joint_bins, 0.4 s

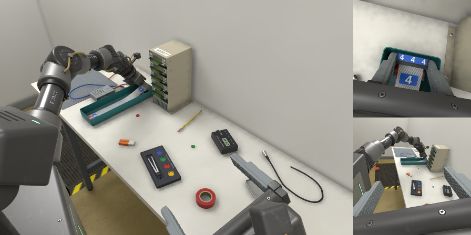R joints 93 38 -22 139 -58 18 -65, 313 -61 435, 5 98 -20, 94 2 35, 110. L joints -56 114 16 55 -20 26 -66, 565 799 41, 57 14 -81, 23 -97 0, 54. Torso joints 584. Base. Camera 175 -240 748, 36 68 -64, 88 -48 -1

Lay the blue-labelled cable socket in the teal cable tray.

128 128 128 128 128 128 128 255 127 128 128 127 128 128 128 161 128 128 128 128
